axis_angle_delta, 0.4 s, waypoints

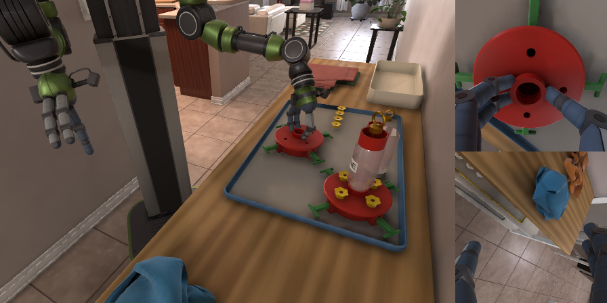R 490 -151 229, 64 11 -76, 77 -4 64, 126, tips 0 -75 146, 12 74 147, -12 74 147. L 392 430 61, -1 0 -100, 100 -3 -1, 34, tips 0 24 144, 12 -27 146, -12 -27 146. Base. Camera 1016 -7 510, -78 25 -57, 33 94 -5

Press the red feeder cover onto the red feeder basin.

right position: 0.1 0.1 0.0; rotation: -0.80 0.59 0.01 0.1; index: 0.0 0.0 0.0; middle: 0.0 0.0 0.0
left position: -0.1 -0.1 -0.5; rotation: -0.78 0.60 -0.16 0.4; gripper: 2.0; thumb: 0.0 -2.2 -0.8; index: 0.0 2.0 -0.5; middle: 0.0 1.9 -0.5
base: 0.0 0.0 0.0
